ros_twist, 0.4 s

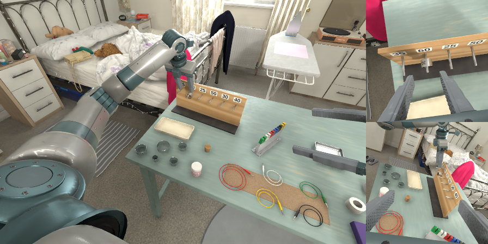R 572 -18 317, 18 90 -39, 95 -6 29, 128. L 714 481 196, 39 5 -92, 13 -99 0, 52. Camera 110 64 640, 60 43 -67, 59 -81 1

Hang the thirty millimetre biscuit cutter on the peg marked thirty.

right_twist: {linear: {x: 0.000, y: 0.000, z: 0.000}, angular: {x: 0.00, y: 0.00, z: 0.00}}
right_gripper: {position: 0.128}
left_twist: {linear: {x: 0.020, y: 0.003, z: -0.029}, angular: {x: 0.00, y: 0.01, z: 0.00}}
left_gripper: {position: 0.052}
